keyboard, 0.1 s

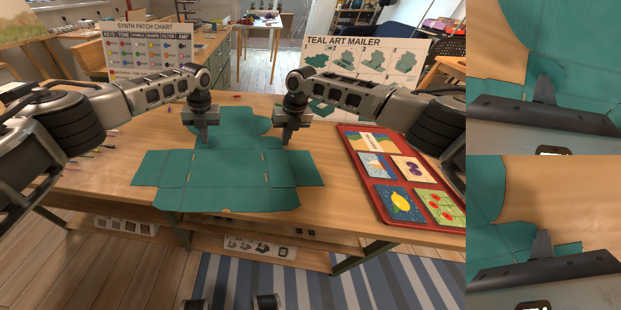R 180 386 456, 1 100 0, 100 -1 -1, 0. L -96 378 456, 0 100 0, 100 0 0, 0. Base. Head -3 45. Camera 399, 0 71 71, 100 0 0

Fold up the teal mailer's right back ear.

R> a1 r7 s1
